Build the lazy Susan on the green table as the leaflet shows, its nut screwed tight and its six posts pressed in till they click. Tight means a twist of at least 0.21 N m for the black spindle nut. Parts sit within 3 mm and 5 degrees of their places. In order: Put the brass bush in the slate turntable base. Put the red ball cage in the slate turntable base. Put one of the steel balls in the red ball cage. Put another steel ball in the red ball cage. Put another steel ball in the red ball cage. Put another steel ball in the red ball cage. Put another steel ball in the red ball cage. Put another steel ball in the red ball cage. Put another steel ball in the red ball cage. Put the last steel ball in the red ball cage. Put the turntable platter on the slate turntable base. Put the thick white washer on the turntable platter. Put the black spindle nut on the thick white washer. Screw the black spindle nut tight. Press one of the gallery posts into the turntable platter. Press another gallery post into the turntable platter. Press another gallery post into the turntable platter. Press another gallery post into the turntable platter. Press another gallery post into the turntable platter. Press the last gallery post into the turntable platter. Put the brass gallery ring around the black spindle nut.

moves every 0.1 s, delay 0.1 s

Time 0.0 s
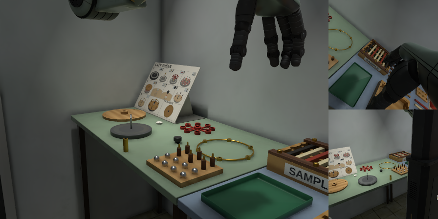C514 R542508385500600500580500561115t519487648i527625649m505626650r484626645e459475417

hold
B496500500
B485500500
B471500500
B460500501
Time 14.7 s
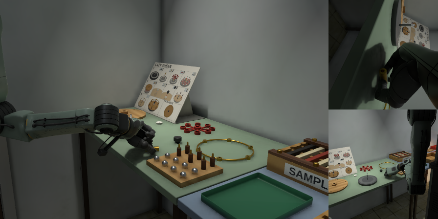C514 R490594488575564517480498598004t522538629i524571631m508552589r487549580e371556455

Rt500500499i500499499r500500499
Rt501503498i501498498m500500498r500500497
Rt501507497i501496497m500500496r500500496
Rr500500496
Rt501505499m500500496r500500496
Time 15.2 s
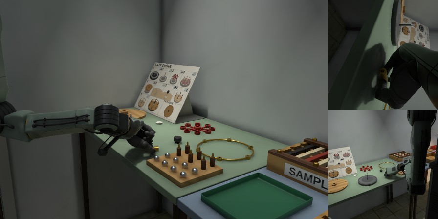C514 R490594488575564517480498598003t522539627i525570630m508552586r487549577e371556455

Rt500502500i500497500m500500496r500500497
Ri500498500m500500496r500500497
Rm500500496r500501497
Rm500501497
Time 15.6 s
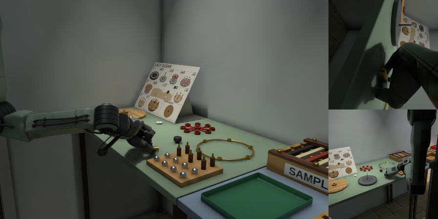C514 R490594488575564517480498598004t522538628i524570630m508552582r487549573e370556455

Rr499501499
hold
hold
R500499500
hold
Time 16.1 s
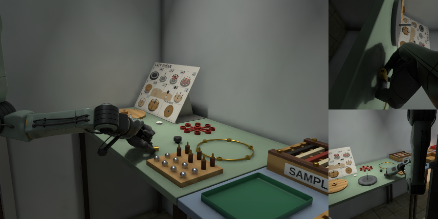C514 R490594488575564517480498598004t522538628i524570630m508553579r486550571e370556455

hold
hold
hold
R500493500
R500485501
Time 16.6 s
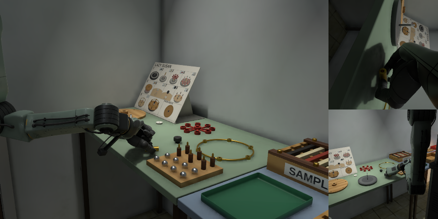C514 R490593488575564517480498598004t522538628i524570630m508553579r486550571e370556455

R499477502
R497471505500501502500
R494473514502503507500i501497498
R491478521503504512500t501503499i501496498m500500499r500501499
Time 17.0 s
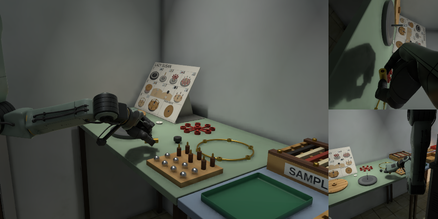C514 R489584489574565516481498598004t522538628i524570630m508553579r486550571e371556455

R490483523503505515500t501504499m500500498r500501498
R491487521503506516500t501505498i501496498r500501498
R492490520504506516500i500495498m500501498r500501498
R493492519504506516500
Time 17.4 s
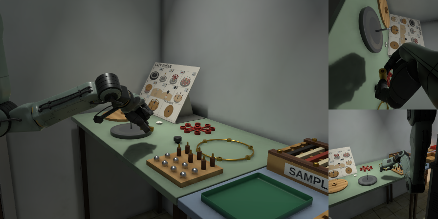C514 R484576499558580514492489599004t522539628i525570630m508553577r486551569e376556455

R493492517504506516500t500506498i501494498
R494492516504506517500
R495493516504506517500
R495494515504505516500
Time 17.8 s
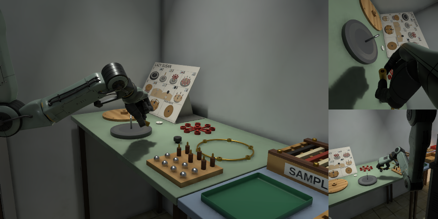C514 R480574506541590514503483599004t522539628i525570631m508554576r486552568e381556456

R494494515504505516500
R494494515503506516500
R495493515503506516500
R495494515504506517500
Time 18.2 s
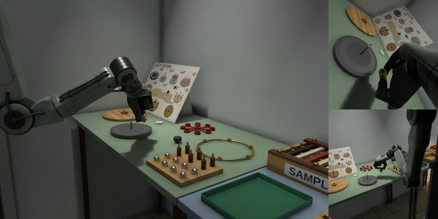C514 R477572513518597516517481597004t522539628i525570631m508554576r486552568e389554458

R495495515504506517500
R495494515504506516500
R494495514504506516500
R494495514504506516500
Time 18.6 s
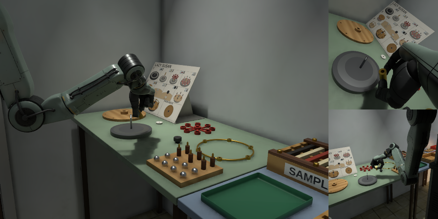C514 R474569520495598521531481593004t522539628i525570631m508554576r486552568e395553460

R494495515503506516500
R494495515503506516500
R493495517504506516500
R492495518504506516500
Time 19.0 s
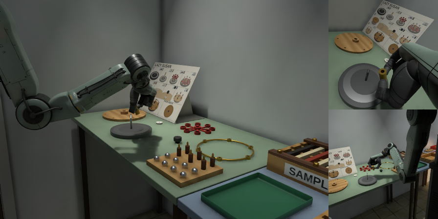C514 R470567528471591529545487588004t522539628i525570631m508554576r486552568e400552462

R492495520504506516500
R492498520503506516500
R491503519503505513500
R490508518502504509500
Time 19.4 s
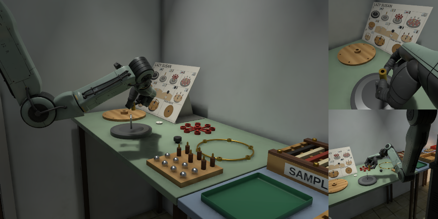C514 R466565536454582536554493584004t522539628i525570631m508554576r486552568e402551464

R494512511501502504500
R498513504
R500508500
hold
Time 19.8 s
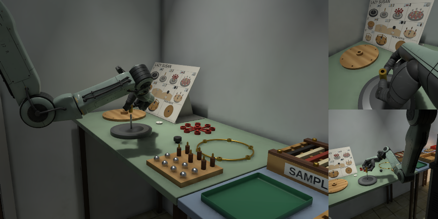C514 R463570541449577539557497582004t522539628i525570631m508554576r486552568e400552464

hold
R500500500
hold
R500501500499500499500
R500502501498500499500
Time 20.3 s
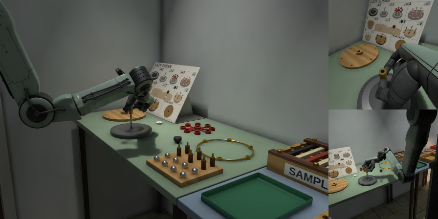C514 R463570541449577539557496582004t522539628i525570631m508554576r486552568e399552464

R500504501
R500505500
R500506499
R500500500t502505499i501494497
